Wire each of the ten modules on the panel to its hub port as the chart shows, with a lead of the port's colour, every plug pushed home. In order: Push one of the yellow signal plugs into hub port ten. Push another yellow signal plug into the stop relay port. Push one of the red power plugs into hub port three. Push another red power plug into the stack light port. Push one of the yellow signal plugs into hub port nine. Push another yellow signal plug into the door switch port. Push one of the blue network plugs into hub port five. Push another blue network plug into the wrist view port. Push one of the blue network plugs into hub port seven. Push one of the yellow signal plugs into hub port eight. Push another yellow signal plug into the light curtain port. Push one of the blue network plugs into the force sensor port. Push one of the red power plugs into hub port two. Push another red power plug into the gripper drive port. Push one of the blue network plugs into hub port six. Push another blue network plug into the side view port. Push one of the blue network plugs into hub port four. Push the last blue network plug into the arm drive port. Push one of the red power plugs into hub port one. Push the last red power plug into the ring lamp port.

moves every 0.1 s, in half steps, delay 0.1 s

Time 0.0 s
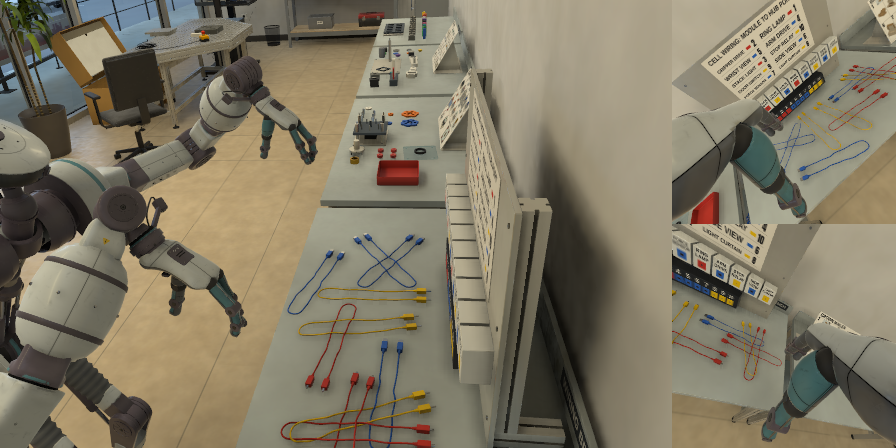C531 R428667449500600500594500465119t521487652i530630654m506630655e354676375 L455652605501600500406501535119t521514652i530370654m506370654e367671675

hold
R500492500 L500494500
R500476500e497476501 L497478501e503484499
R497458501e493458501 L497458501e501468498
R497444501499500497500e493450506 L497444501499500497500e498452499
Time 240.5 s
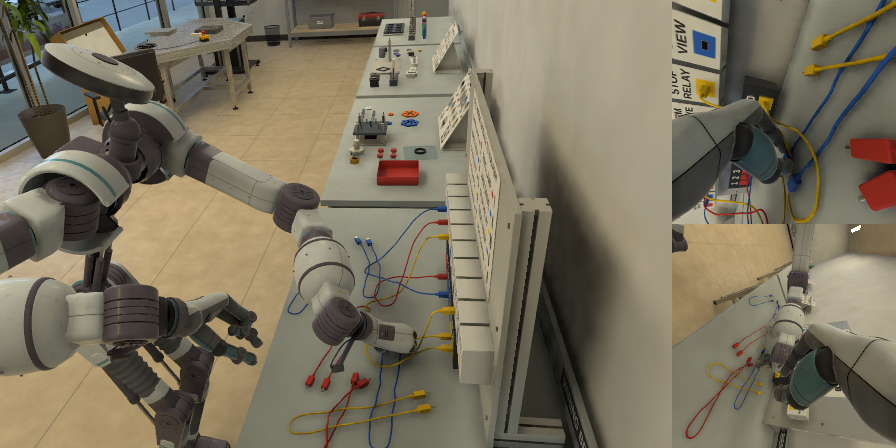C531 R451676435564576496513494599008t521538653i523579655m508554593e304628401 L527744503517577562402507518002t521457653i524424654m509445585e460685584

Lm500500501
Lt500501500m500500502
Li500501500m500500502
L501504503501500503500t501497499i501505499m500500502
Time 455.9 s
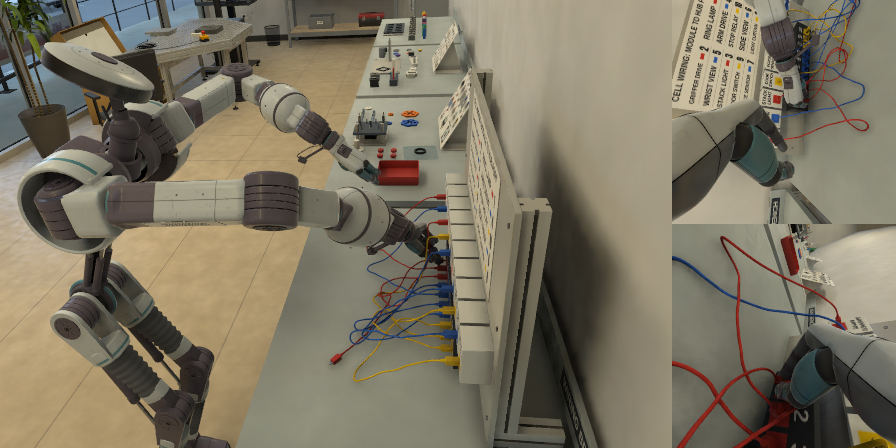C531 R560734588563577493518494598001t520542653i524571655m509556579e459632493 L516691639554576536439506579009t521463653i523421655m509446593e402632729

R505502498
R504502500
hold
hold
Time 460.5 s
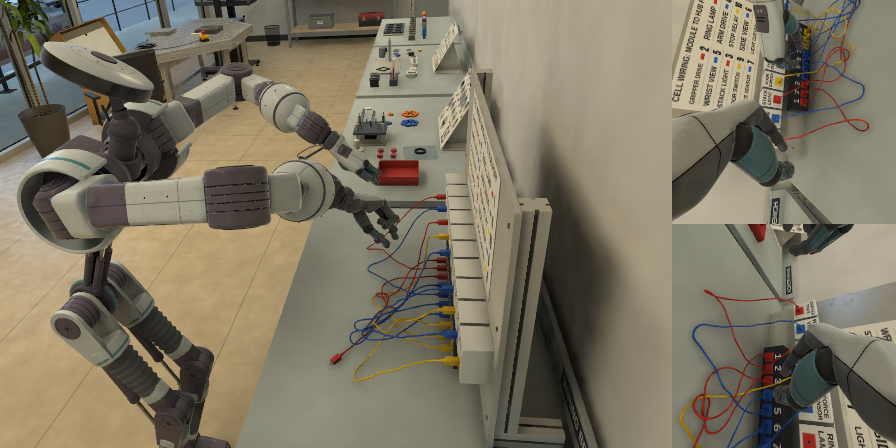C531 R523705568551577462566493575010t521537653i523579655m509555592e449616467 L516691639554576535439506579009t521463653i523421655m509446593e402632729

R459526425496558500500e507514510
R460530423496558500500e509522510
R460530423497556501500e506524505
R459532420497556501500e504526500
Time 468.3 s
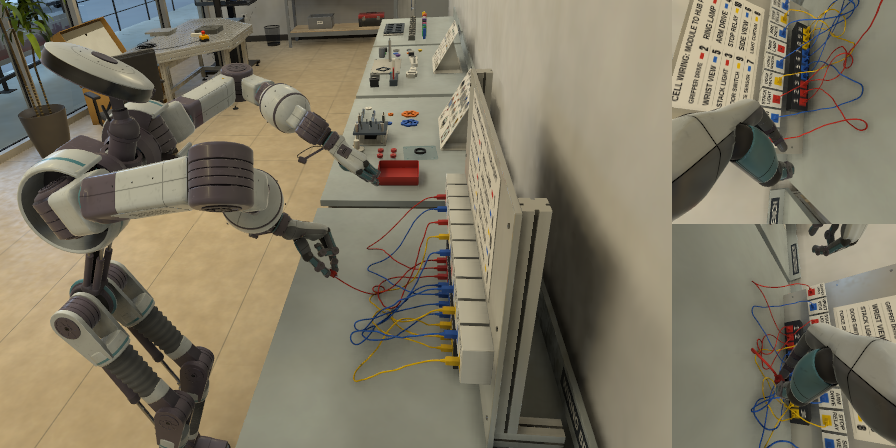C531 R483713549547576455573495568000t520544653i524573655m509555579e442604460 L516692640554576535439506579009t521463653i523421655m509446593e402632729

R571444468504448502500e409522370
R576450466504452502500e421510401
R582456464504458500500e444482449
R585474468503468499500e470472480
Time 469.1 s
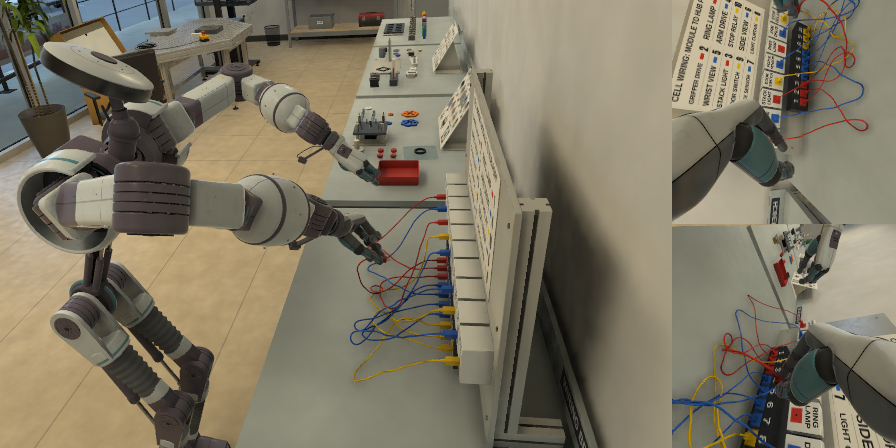C531 R517698539564576488524494597000t520544653i524573655m509555579e423598438 L516692639554576536439506579009t521463653i523421655m509446593e402632729

R584504474500488500500
R581504475500488500500
R577508480500490500500
R568514484500494500500
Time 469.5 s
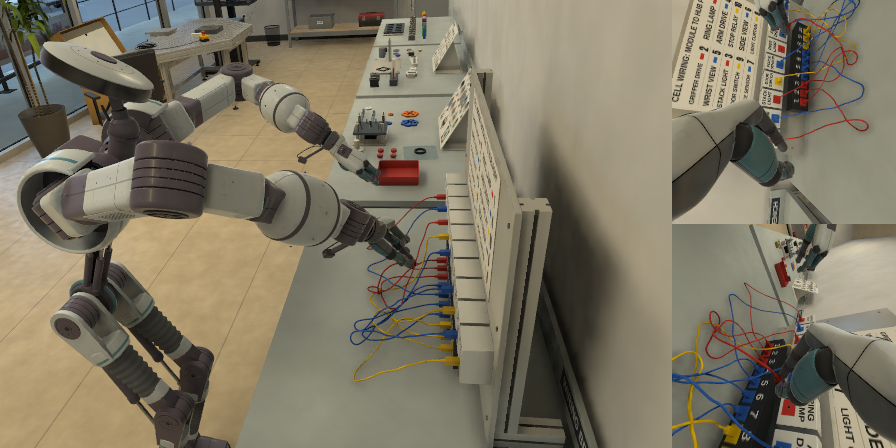C531 R535698534564577495515494599000t520544653i524573655m509555579e428594446 L516691639554576536439506579009t521463653i523421655m509446593e402631729

R555518490
R539518491
R524512495
R513504499
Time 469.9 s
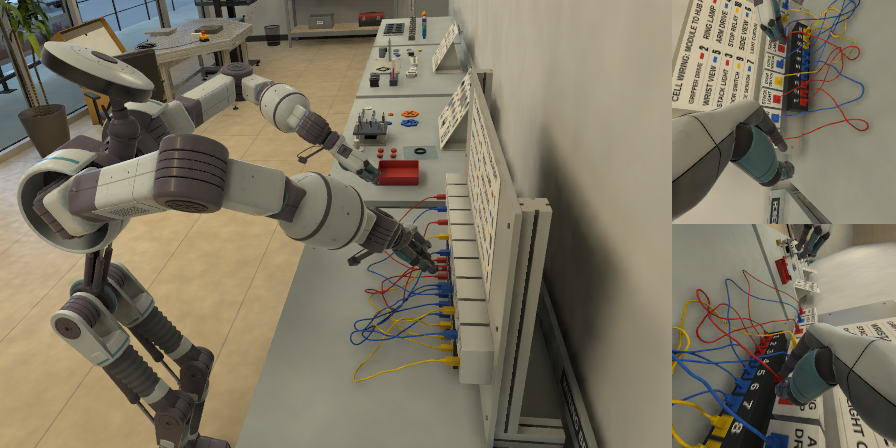C531 R548702531564577497512494599000t520544653i524573655m509555579e435597453 L516692639554576536439506579009t521463653i523421655m509446593e402631729

R504502500
hold
hold
hold
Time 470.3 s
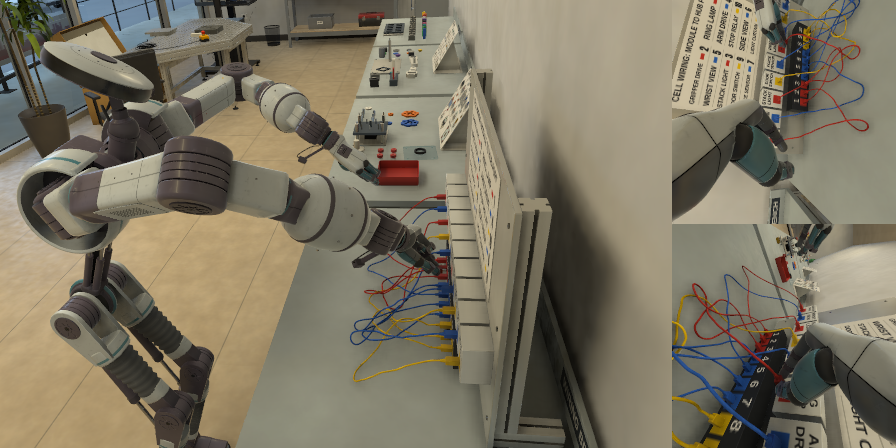C531 R549703531564577497512494599000t520544653i524573655m509555579e436598454 L516691639554576536439506579009t521463653i523421655m509446593e402631729

hold
R506498501500506500500
R511496500501512503500
R511496500
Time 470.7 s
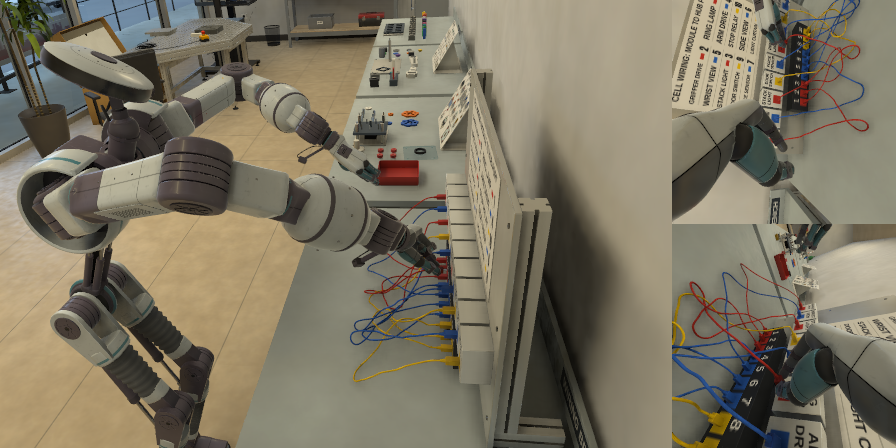C531 R550703531564577495515494599000t520544653i524573655m509555579e436598454 L516691639554576536439506579009t521463653i523421655m509446593e402631729

R509498500
R509500500
R510500498
R507500499
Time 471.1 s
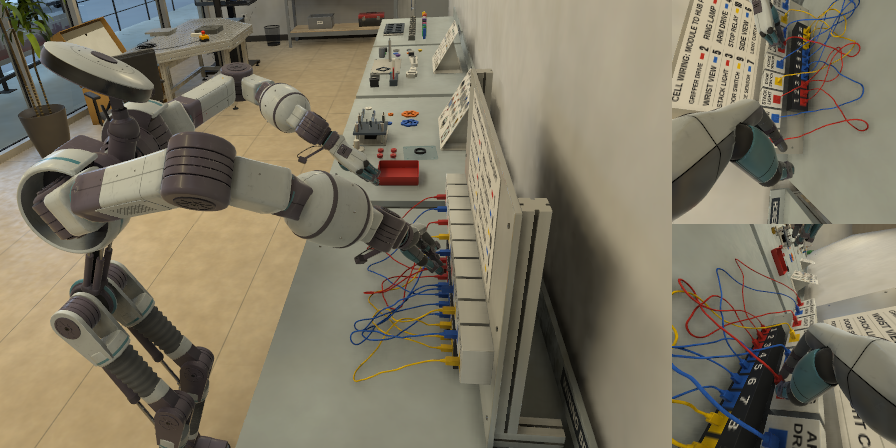C531 R552702531563577494518494598000t520544653i524573655m509555579e437597457 L516691639554576536439506579009t521463653i523421655m509446593e402631729

R504500500
R504500500
R505500498
R505502498
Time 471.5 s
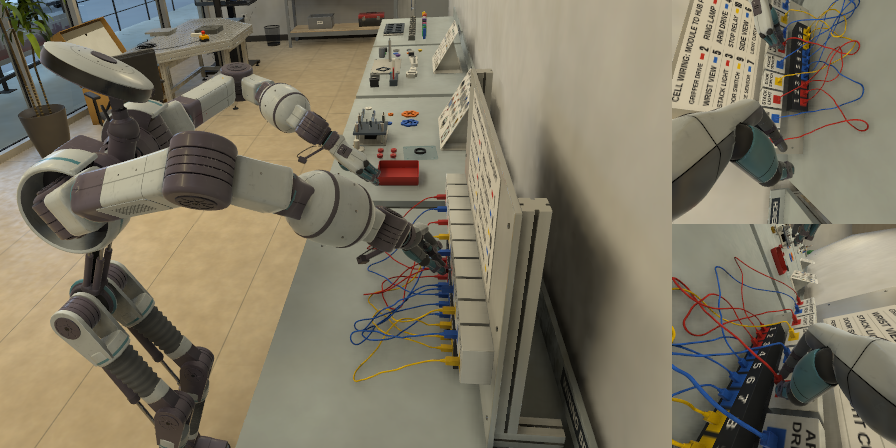C531 R553702531563577494518494598000t521544653i524573655m509555579e437597457 L516691639554576536439506579009t521463653i523421655m509446593e402631729

R507502499
hold
hold
hold
R511502496
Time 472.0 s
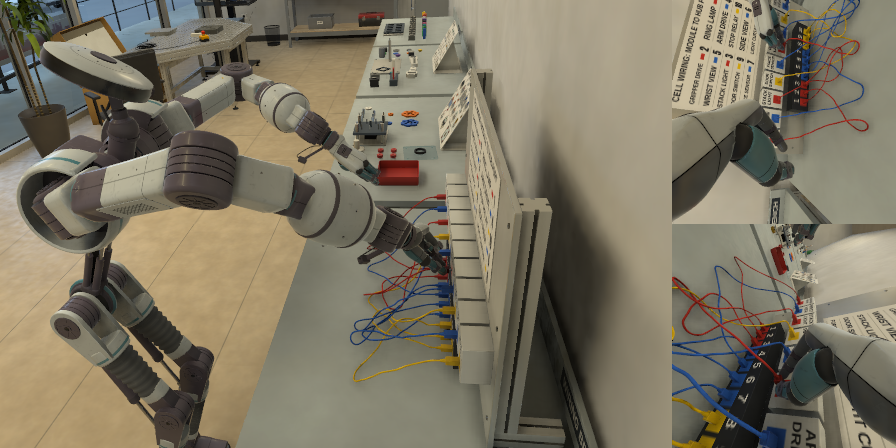C531 R554702531563577494518494598000t521544653i524573655m509555579e438597458 L516691639554576536439506579009t521463653i523421655m509446593e402631729

R518502495
R522504495
R524506495
R521506496
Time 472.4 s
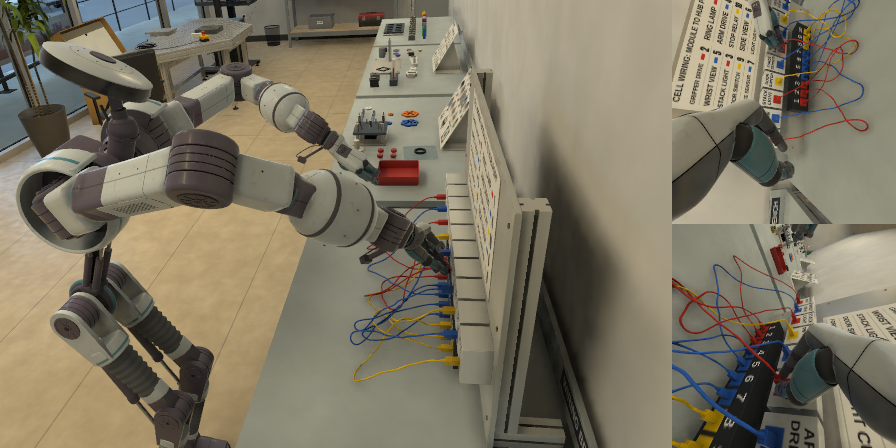C531 R555702531563578494517494598000t522544653i524573655m509555579e438597459 L516691639554576536439506579009t521463653i523421655m509446593e402631729

hold
R511504496
R503504497
R501504498
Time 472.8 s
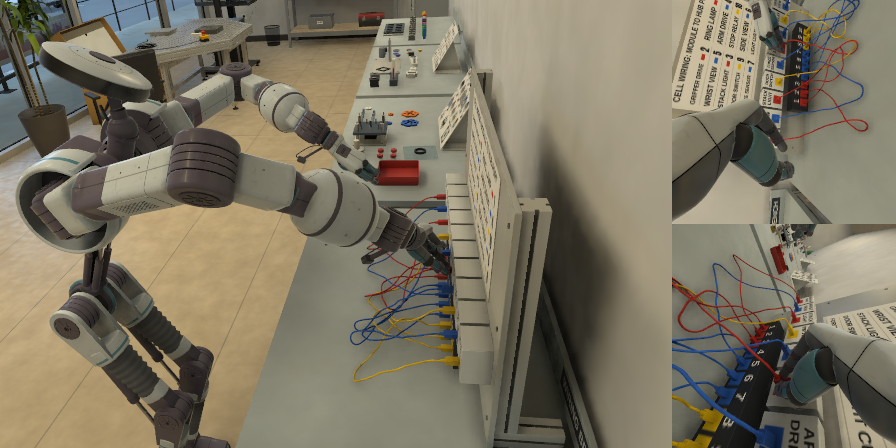C531 R555702531563578494517494598000t522543653i524572655m509555579e439597460 L516691639554576536439506579009t521463653i523421655m509446593e402631729

R501502498
hold
hold
Rt502512496i502488496
Rt501500500i500499500
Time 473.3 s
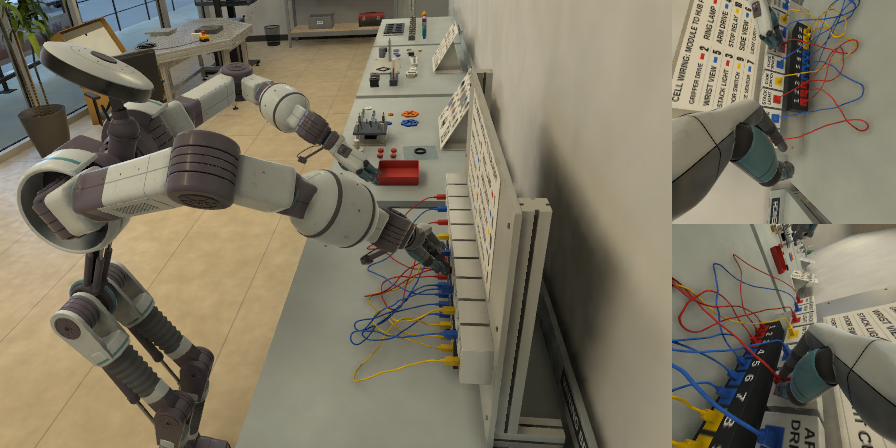C531 R555702531563577494517494598001t521543653i524573655m509555579e438597459 L516691639554576536439506579009t521463653i523421655m509446593e402631729

Rt500499500i500501500
hold
Rt500500499i500500499
Rt500499500i500501500
Rt500495500i499504500m500500501
Rt500491500i499508499m500500502
Rt501490500i499510499m500499509
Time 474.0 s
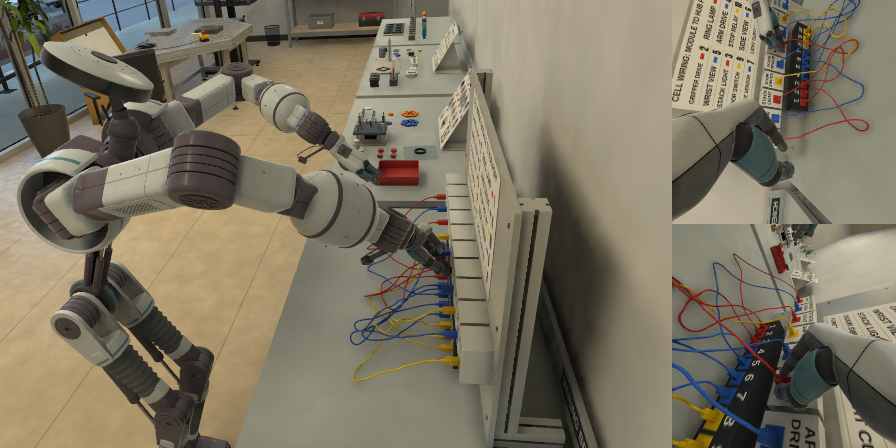C531 R556703530563577494518494598005t521540653i524576655m509555579e438597459 L516691639554576536439506579009t521463653i523421655m509446593e402631729

Rt501491500i499510500m500499506
Rt500494500m500497506
Rm500498505
Rm500501506
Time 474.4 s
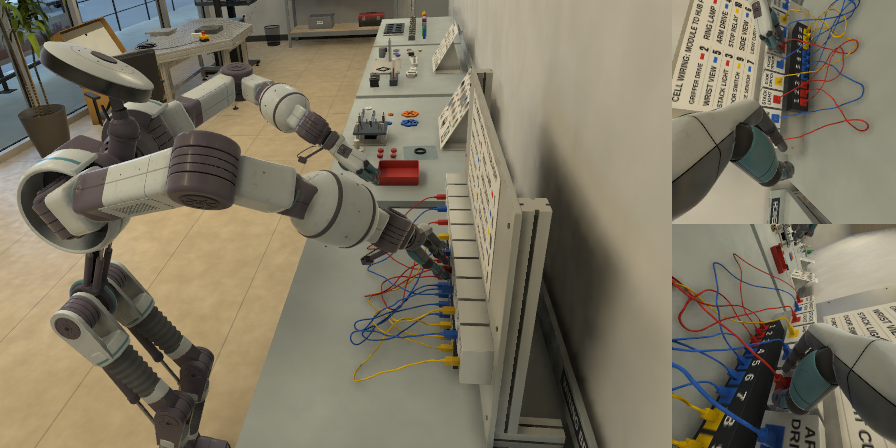C531 R556703530563577494518494598021t521529653i522588655m509553587e438597459 L516691639554576536439506579009t521463653i523421655m509446593e402631729

hold
R498498499
R496492500
R488484501
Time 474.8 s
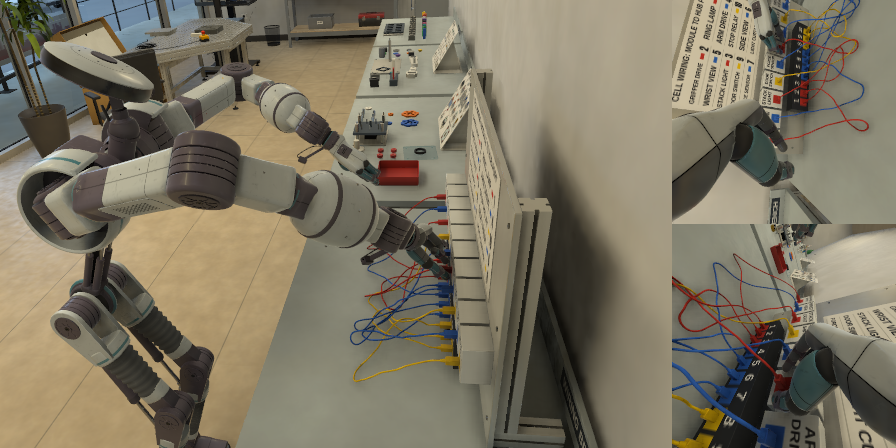C531 R555702530563577494518494598023t521528653i522589655m509554592e438597459 L516691639554576536439506579009t521463653i523421655m509446593e402631729

R477476503
R462472503
R443470501
R424476499
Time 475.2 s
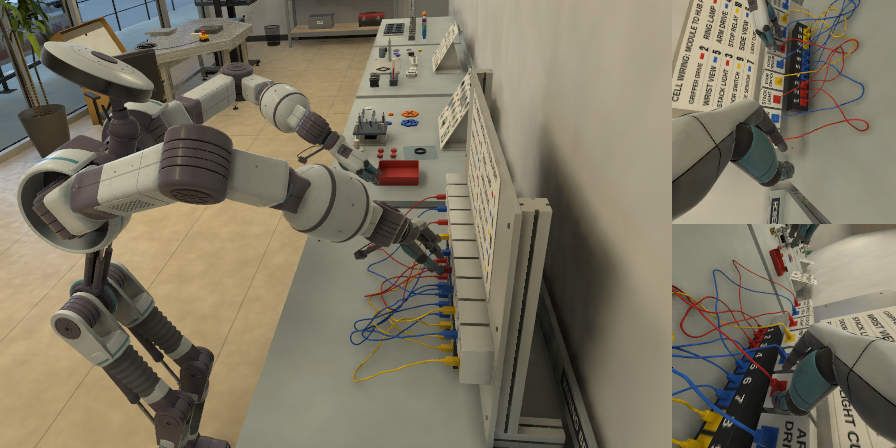C531 R551698531563577493518494598024t521528653i522589655m509554592e435593456 L516691639554576536439506579009t521463653i523421655m509446593e402631729

R412478496500500500500
R404482494
R401482495500500500500
R399482495
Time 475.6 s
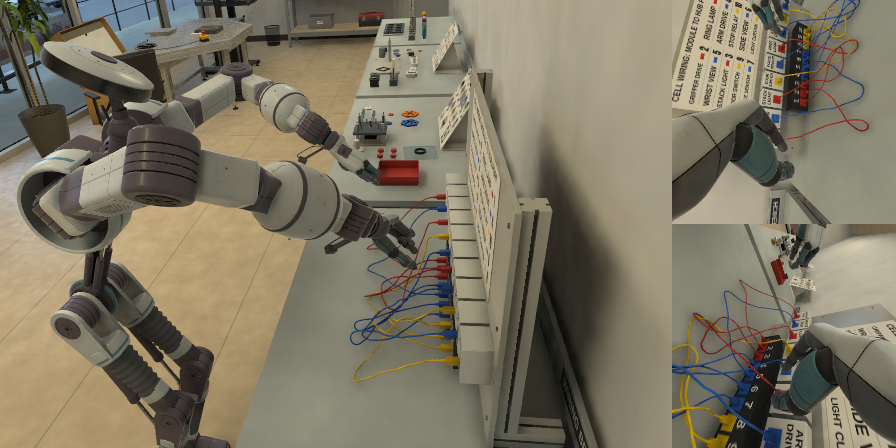C531 R532693530564577493518494598024t521528653i522589655m509554592e424589445 L516691639554576535439506579009t521463653i523421655m509446593e402632729

R399484495
R406484495
R417486496500500500500
R436490496
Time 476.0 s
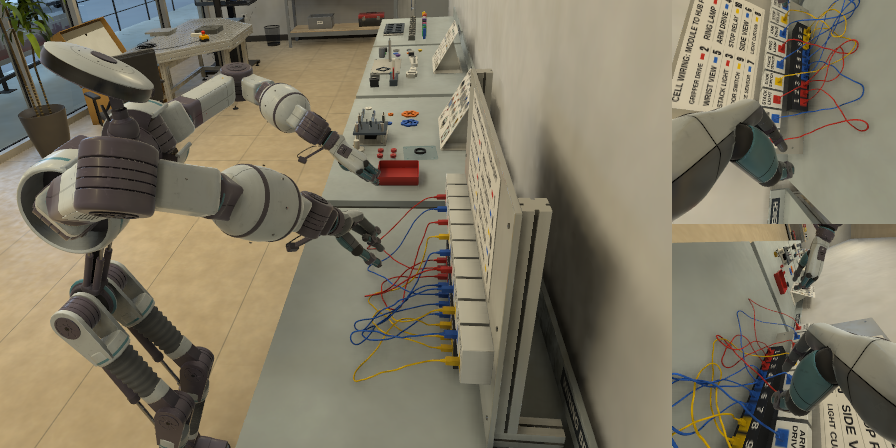C531 R511689528564577493518494598024t521528653i522589655m509554592e411587432 L516691639554576535439506579009t521463653i523421655m509446593e402632729

R458494496
R479498497
R493500501
hold
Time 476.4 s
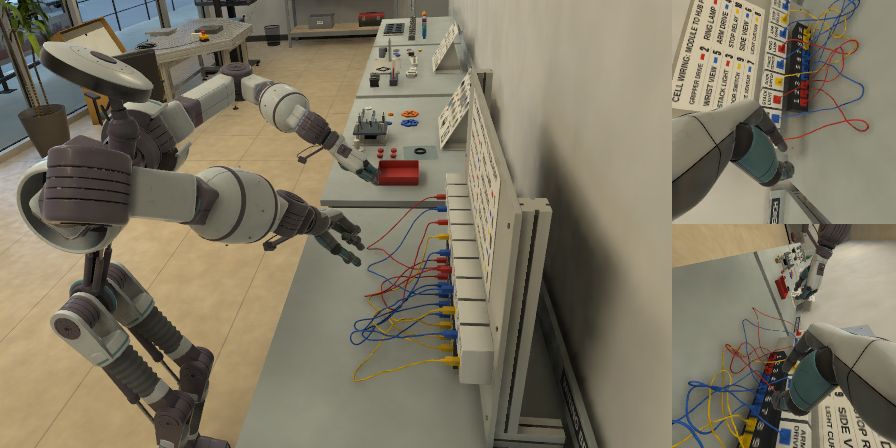C531 R501687527564576493518494598024t521528653i522589655m509554592e404587427 L516691639554576536439506579009t521463653i523421655m509446593e402631729

hold
hold
hold
hold
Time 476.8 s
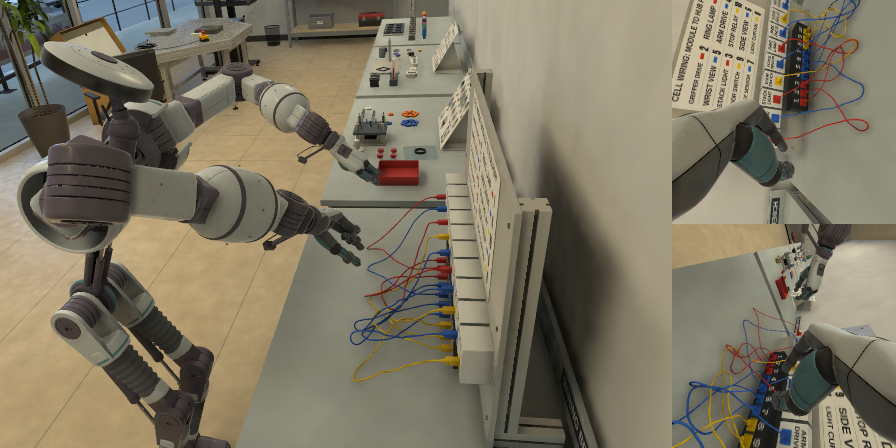C531 R501687528564577493518494598024t521528653i522589655m509554592e404587428 L516691639554576536439506579009t521463653i523421655m509446593e402631729

hold
hold
hold
hold
